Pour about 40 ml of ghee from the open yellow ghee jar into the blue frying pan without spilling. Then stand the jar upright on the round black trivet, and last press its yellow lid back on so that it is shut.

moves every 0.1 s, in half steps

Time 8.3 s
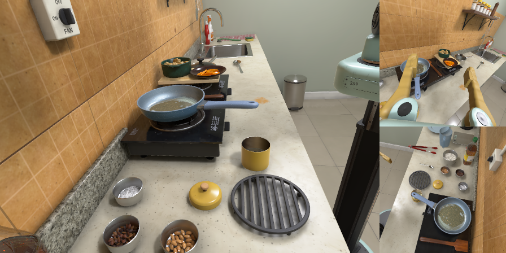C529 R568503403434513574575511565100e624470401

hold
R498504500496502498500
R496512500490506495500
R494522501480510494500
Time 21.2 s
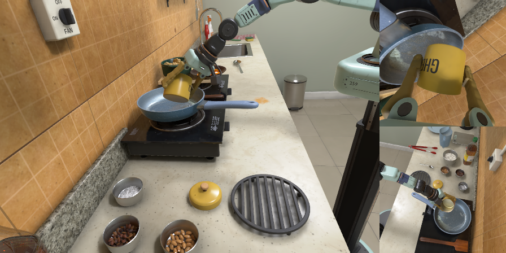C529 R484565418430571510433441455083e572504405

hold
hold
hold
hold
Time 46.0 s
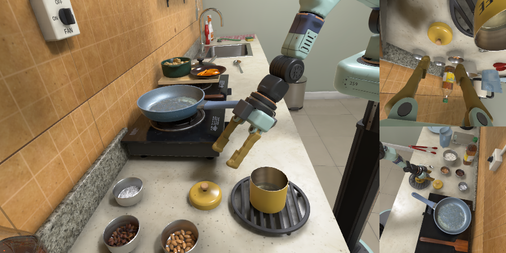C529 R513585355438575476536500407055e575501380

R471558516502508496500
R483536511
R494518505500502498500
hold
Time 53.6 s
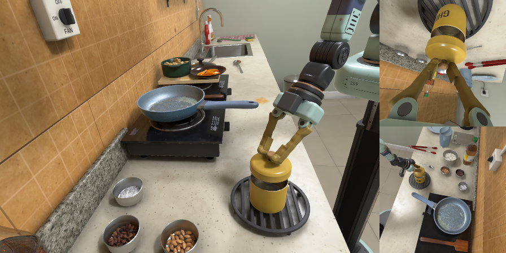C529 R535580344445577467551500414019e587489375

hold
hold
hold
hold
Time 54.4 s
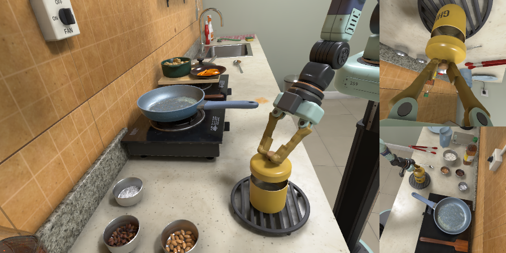C529 R535580344445577467551500414019e587489375

hold
hold
hold
hold
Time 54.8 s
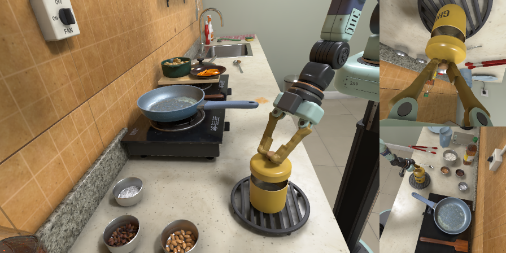C529 R535580344445577467551500414019e587489375

hold
hold
hold
hold
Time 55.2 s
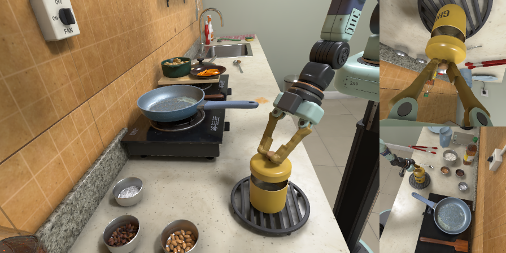C529 R535580344445577467551500414019e587489375

hold
hold
hold
hold
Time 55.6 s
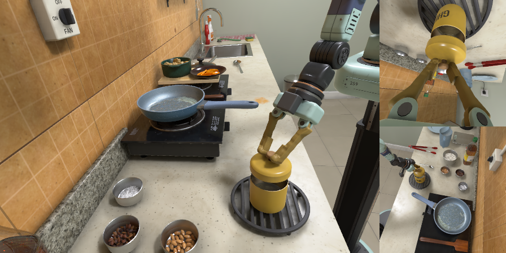C529 R535580344445577467551500414019e587489375

hold
hold
hold
hold
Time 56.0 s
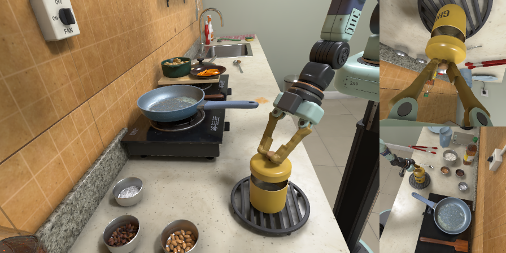C529 R535580344445577467551500414019e587489375

hold
hold
hold
hold
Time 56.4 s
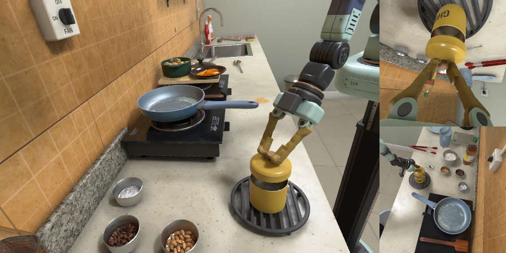C529 R535580344445577467551500414019e587489375

hold
hold
hold
hold
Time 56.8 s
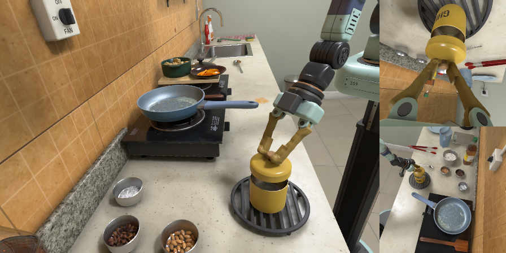C529 R535580344445577467551500414019e587489375

hold
hold
hold
hold
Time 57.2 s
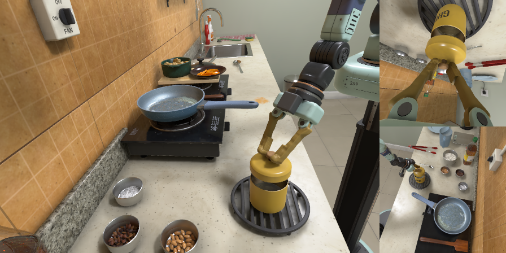C529 R535580344445577467551500414019e587489375

hold
hold
hold
hold
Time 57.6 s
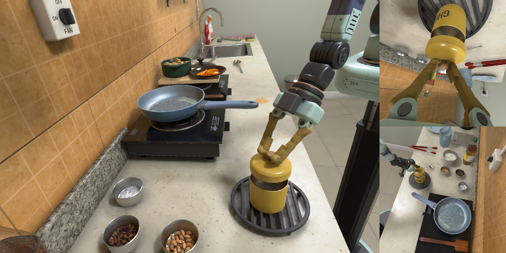C529 R535580344445577467551500414019e587489375

hold
hold
hold
hold
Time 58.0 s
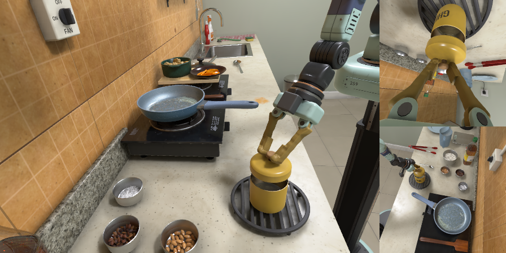C529 R535580344445577467551500414019e587489375

hold
hold
hold
hold
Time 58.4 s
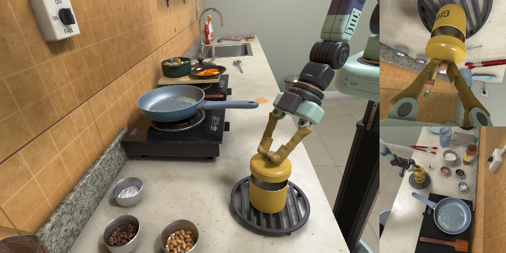C529 R535580344445577467551500414019e587489375

hold
hold
hold
hold
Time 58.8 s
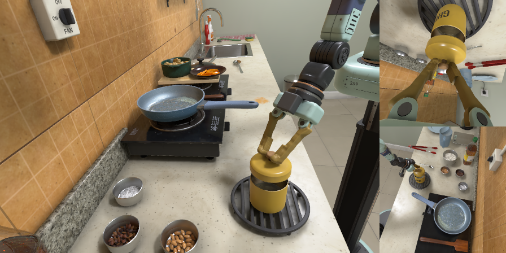C529 R535580344445577467551500414019e587489375

hold
hold
hold
hold
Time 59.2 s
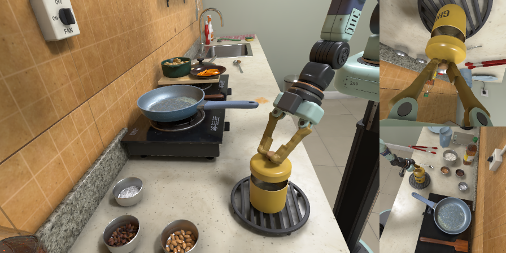C529 R535580344445577467551500414019e587489375

hold
hold
hold
hold
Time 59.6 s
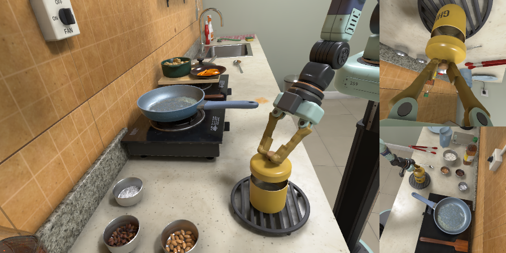C529 R535580344445577467551500414019e587489375

R500510500
R500522500
R498528500
R498526500
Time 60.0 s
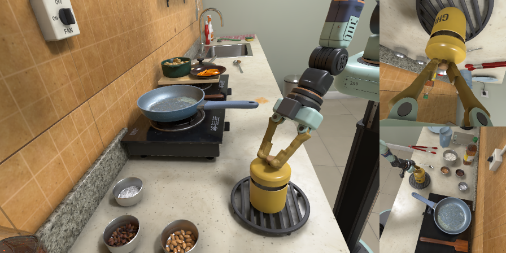C529 R535584344445577467551500414019e585492374

R500524502
R500522502
R500518500
R500514500
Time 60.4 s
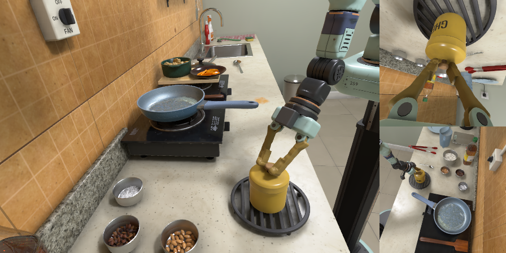C529 R535588344445577467551500414019e582495373

R500510500
R500508500
R500508500
R500510500
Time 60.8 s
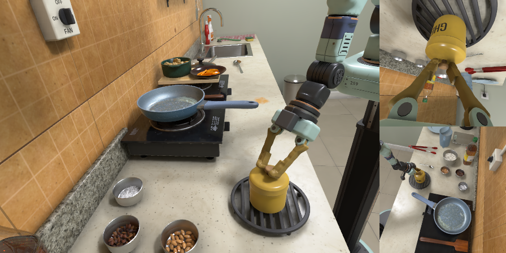C529 R535590344445577467551500414019e582497372

R500510500
R500512500
hold
hold
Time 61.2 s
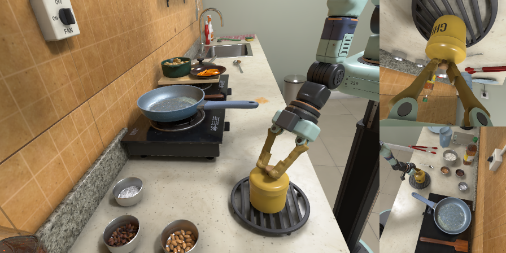C529 R535590344445576467551500414019e581497372

hold
hold
hold
hold
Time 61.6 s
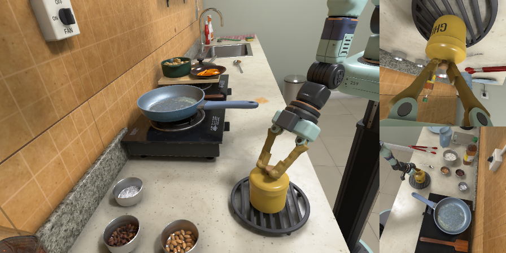C529 R535590344444576467551500414019e581497372

hold
hold
hold
hold
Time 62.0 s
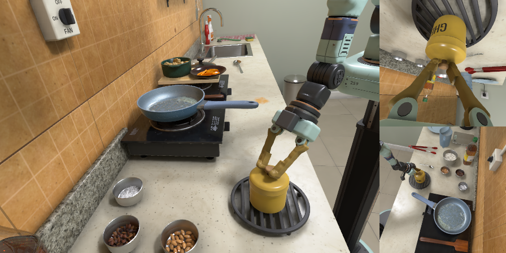C529 R535590344444576467551500414019e581497372

hold
hold
hold
hold
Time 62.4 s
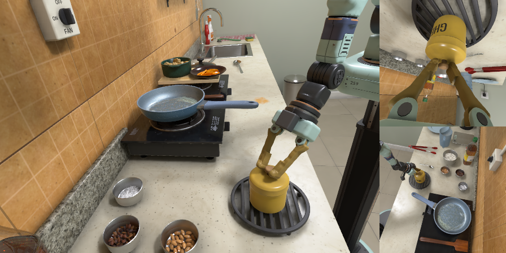C529 R535590344445576467551500414019e581497372

hold
hold
hold
hold
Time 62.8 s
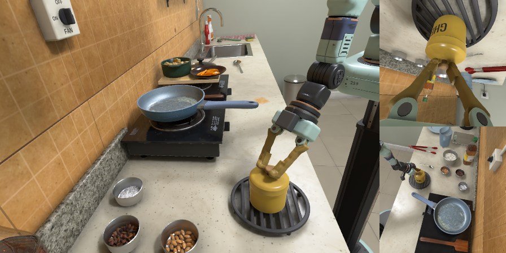C529 R535590344445576467551500414019e581497372

hold
hold
hold
hold
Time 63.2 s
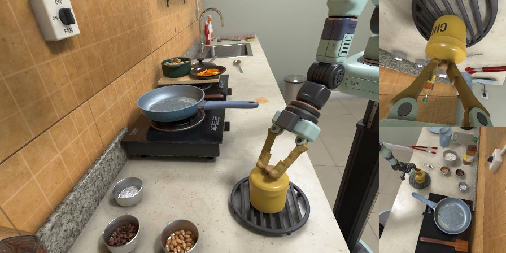C529 R535590344445576467551500414019e581497372

hold
hold
hold
hold
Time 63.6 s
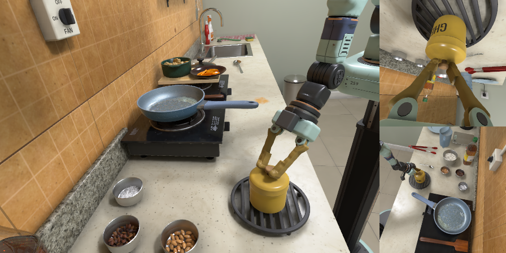C529 R535590344445576467551500414019e581497372

hold
hold
hold
hold
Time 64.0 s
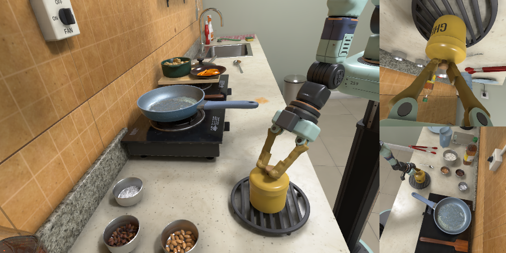C529 R535590344445576467551500414019e581497372

hold
hold
hold
hold
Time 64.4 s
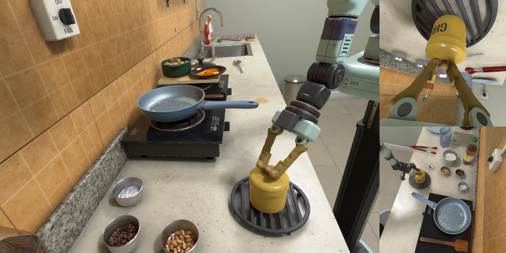C529 R535590344445576467551500414019e581497372

hold
hold
hold
hold
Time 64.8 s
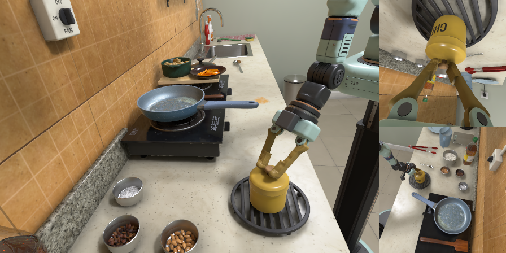C529 R535590344445576467551500414019e581497372

hold
hold
hold
hold
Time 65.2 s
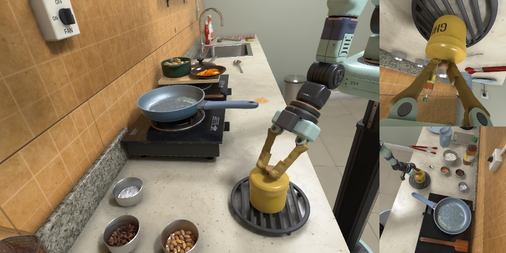C529 R535590344445576467551500414019e581497372

hold
hold
hold
hold
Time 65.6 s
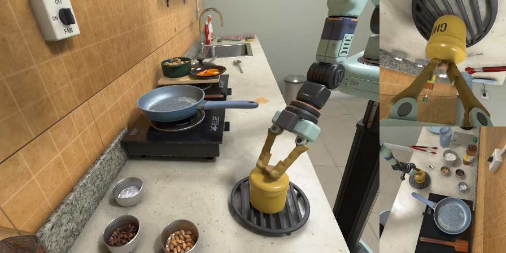C529 R535590344445576467551500414019e581497372

hold
hold
hold
hold
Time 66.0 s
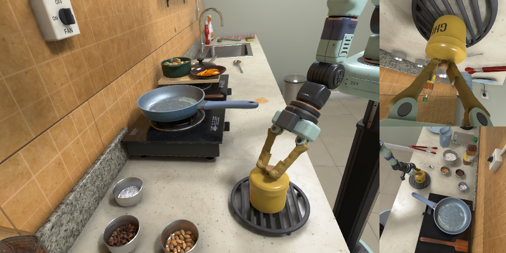C529 R535590344445576467551500414019e581497372

hold
hold
hold
hold
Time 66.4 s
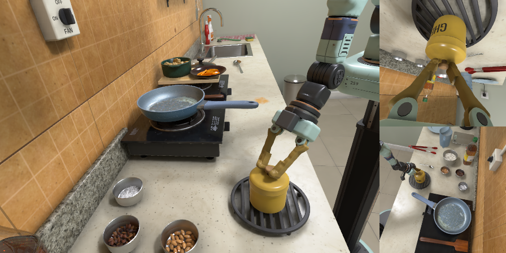C529 R535590344445576467551500414019e581497372

hold
hold
hold
hold
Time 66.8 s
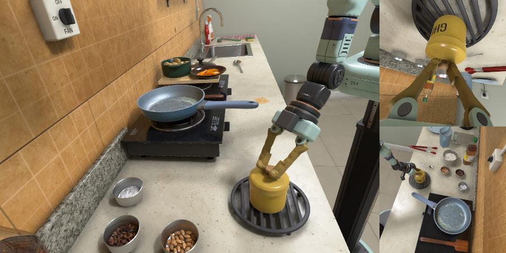C529 R535590344445576467551500414019e581497372

R500508500
R500504500502500498512
hold
hold
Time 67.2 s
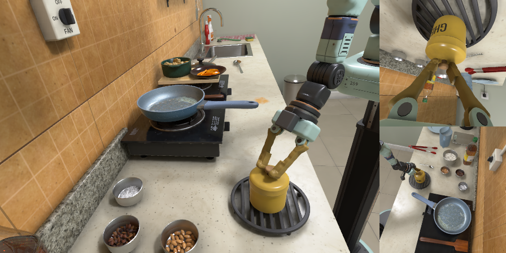C529 R535590344445577467551500414019e582497372

hold
hold
hold
hold
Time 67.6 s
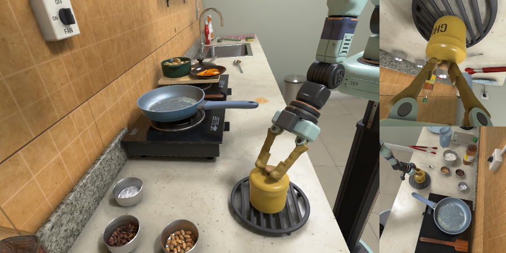C529 R535590344445577467551500414031e582497372

hold
R500500498500500500508
R500490498
R500476498500500500526
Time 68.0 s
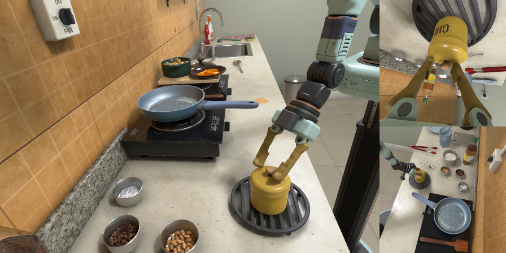C529 R535589344445577467551500414039e582496373

R502450502
R506428504500500498538
R511418509
R515420509500500500521
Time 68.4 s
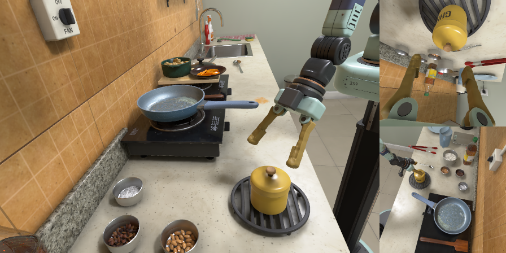C529 R536576345446577467551500414091e589486377

R513440507
R508462505
R502482502
hold
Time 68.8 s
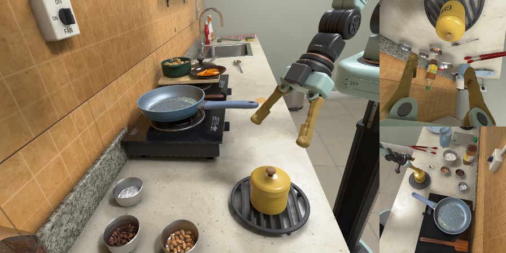C529 R538566346445577467551500414100e596480381

hold
hold
hold
hold
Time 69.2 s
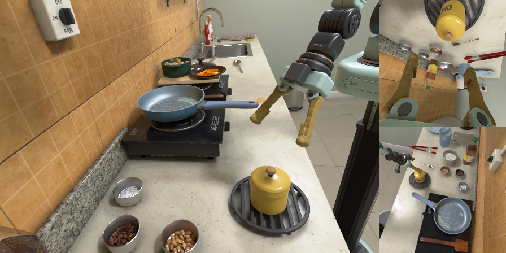C529 R538566346445577467551500414100e596480381

hold
hold
hold
hold
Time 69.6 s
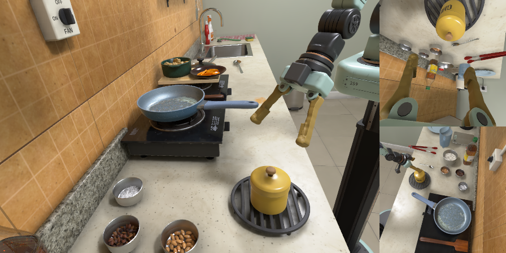C529 R538566346445577467551500414100e596480381

hold
hold
hold
hold
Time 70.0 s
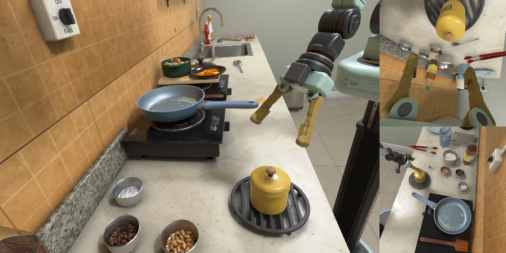C529 R538566346445577467551500414100e595480381

hold
hold
hold
hold
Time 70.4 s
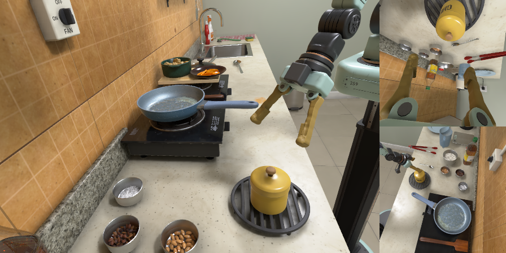C529 R538566346445577467551500414100e595480381

hold
hold
hold
hold
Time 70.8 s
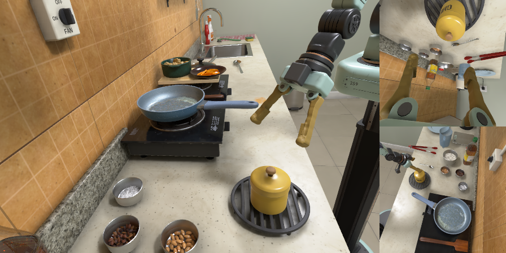C529 R538566346445577467551500414100e595480381

hold
hold
hold
hold
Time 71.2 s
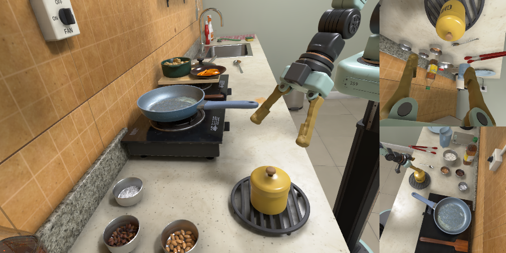C529 R538566346445577467551500414100e595480381

hold
hold
hold
hold
